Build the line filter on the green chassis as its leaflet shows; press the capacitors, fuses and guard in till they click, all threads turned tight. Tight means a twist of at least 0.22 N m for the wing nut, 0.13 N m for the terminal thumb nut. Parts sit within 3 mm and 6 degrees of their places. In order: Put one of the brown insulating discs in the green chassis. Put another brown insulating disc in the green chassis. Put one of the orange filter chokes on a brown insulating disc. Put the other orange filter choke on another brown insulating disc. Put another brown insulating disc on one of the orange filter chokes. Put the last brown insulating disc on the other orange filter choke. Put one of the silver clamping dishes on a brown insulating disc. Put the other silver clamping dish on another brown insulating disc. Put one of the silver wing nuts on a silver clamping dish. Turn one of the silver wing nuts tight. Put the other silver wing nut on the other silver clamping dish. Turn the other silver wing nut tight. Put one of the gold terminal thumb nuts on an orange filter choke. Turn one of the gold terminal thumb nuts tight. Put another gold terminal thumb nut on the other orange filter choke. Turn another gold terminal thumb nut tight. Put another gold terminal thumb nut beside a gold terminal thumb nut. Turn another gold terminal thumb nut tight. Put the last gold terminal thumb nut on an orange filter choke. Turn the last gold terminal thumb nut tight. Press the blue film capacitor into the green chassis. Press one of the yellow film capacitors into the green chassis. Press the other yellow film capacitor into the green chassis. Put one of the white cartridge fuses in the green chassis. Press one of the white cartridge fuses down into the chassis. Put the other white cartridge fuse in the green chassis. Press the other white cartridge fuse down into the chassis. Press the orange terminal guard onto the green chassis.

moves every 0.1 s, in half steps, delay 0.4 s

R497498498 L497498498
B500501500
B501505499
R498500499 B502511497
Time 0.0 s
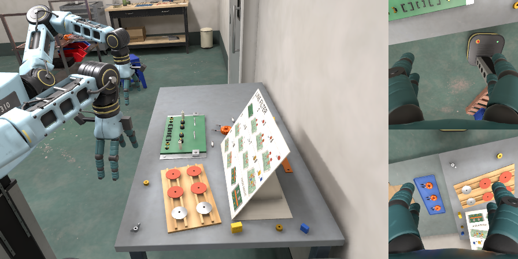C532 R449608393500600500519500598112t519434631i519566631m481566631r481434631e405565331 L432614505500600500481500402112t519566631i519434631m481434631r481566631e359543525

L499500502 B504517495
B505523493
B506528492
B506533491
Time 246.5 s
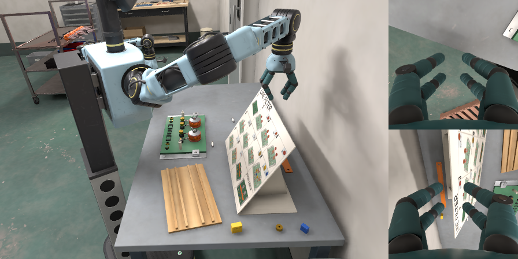C532 R567598452500600500401500510030t519477631i519523631m481523631r481477631e511552401 L440643609500600500532500405025t519520631i519480631m481480631r481520631e365595596

R537504322498608499500
R526504321497610501500
R512506322497608501500
R500518326497608501500
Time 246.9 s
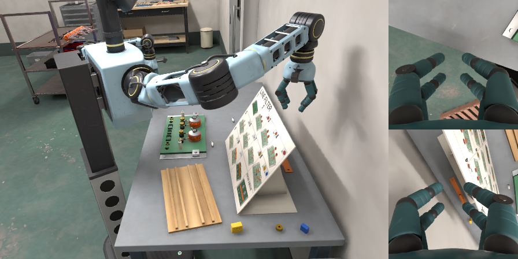C532 R576597428500600502419499558030t519477631i519523631m481523631r481477631e511564393 L440642608500600500532500405025t519520631i519480631m481480631r481520631e365595596

R483558355497596501500
R466604392497584501500
R455642439496562500500
R450660475497546501500e435598457
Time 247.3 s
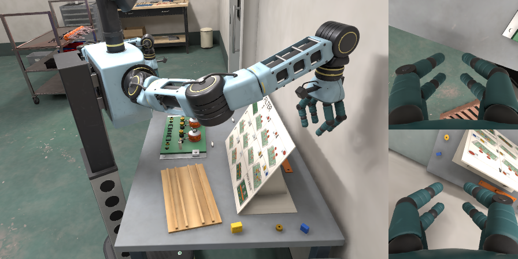C532 R580599398500600502469498595030t519477631i519523631m481523631r481477631e508570389 L440642608500600500532500405025t519520631i519480631m481480631r481520631e365594596

R448668497498534499500e431578464
R448668506500528500500
R451668508500522500500
R457662510500516500500
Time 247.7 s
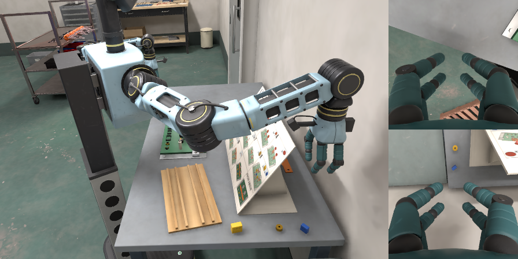C532 R574620384500600500511499599030t519477631i519523631m481523631r481477631e500586382 L440642608500600500532500405025t519520631i519480631m481480631r481520631e365594596

R469640510
R479608508503504499500e491492495
R488562505e499486497
R494528503
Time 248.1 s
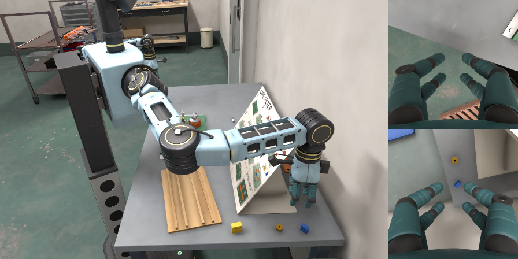C532 R566649385500600499525501597030t519477631i519523631m481523631r481477631e490594378 L440642608500600500532500405025t519520631i519480631m481480631r481520631e365594596

R497506501501500498500
hold
hold
R499516502
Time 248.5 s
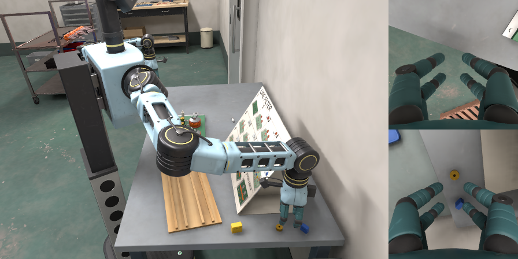C532 R564663386500600500527500596030t519477631i519523631m481523631r481477631e489592377 L441642608500600500532500405025t519520631i519480631m481480631r481520631e365595596

R498534503e512486503
R498554503e522478506
R496562502e530476508
R497552501
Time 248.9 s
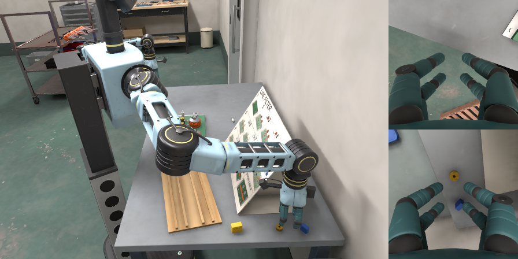C532 R563664386500600500527500596030t519477631i519523631m481523631r481477631e489592377 L440642608500600500532500405025t519520631i519480631m481480631r481520631e365594596

R497536501
hold
R497506501
hold
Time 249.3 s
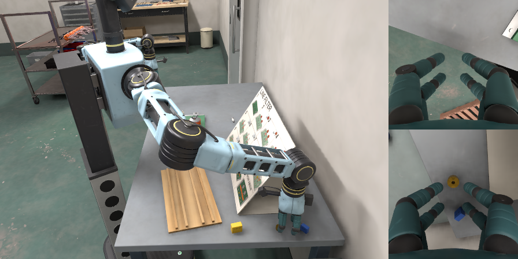C532 R563674387500600500527500596030t519477631i519523631m481523631r481477631e493589378 L440642608500600500532500405025t519520631i519480631m481480631r481520631e365595596

Rt500506500i500494500m500493500r500506500
Rt500502499i500498499m500497499r500502499
Rt500505498i500492498m500492497r500508498
Rt500505500i500496500m500495500r500505500
Rt500503501r500503501
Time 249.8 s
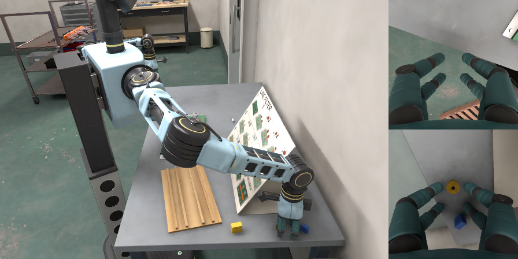C532 R563676387500600500527500596029t519478631i519523631m481523631r481477631e494588379 L440642608500600500532500405025t519520631i519480631m481480631r481520631e365595596

Rt500497501i500503501m500498501r500503501
Rt500497500m500497500r500504500
Rt500504499i500495499m500496499r500504499
Rt500510497i500488496m500491496r500509496
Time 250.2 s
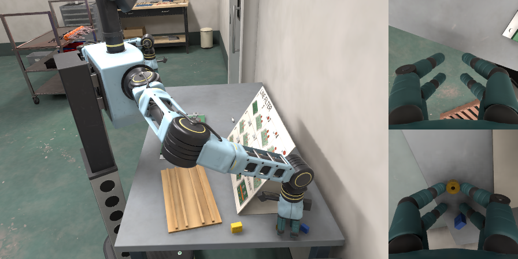C532 R563676387500600500527500596018t519483631i519517630m481516630r481484630e494588379 L440642608500600500532500405025t519520631i519480631m481480631r481520631e365595596

Rt500504500i500496500m500499500r500501500
Rt500501500i500497499m500499500r500502500
Rt500505498i500491497m500495498r500506498
Rt500509496i500484494m500488495r500512495
